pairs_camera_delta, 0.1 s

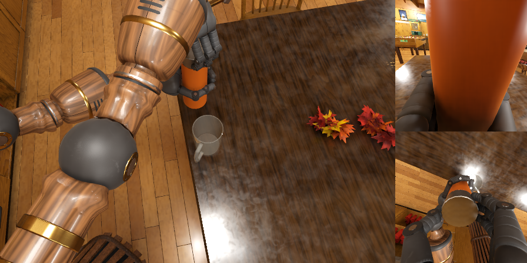R -7 -188 659, 2 40 91, 61 72 -33, 59, tips 0 -41 145, 23 27 146, 0 36 146, -23 28 146. L 37 -140 776, 100 5 -4, -6 91 -40, 2, tips 0 17 141, 23 -3 142, 0 -3 142, -23 -2 140. Camera 1701, -2 -40 -91

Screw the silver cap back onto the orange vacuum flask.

R: position x=-1 y=+0 z=+3 rotation rx=+0.1 ry=+1.6 rz=+3.6 grip=-15 thumb thumb_x=+0 thumb_y=+34 thumb_z=-9 index index_x=+0 index_y=-18 index_z=-5 middle middle_x=+0 middle_y=-19 middle_z=-4 ring ring_x=+0 ring_y=-18 ring_z=-5 | L: position x=+2 y=-2 z=+1 rotation rx=+0.2 ry=-1.4 rz=-0.9 grip=-2 thumb thumb_x=+0 thumb_y=-14 thumb_z=-5 index index_x=+0 index_y=+5 index_z=-2 middle middle_x=+0 middle_y=+5 middle_z=-2 ring ring_x=+0 ring_y=+5 ring_z=-2
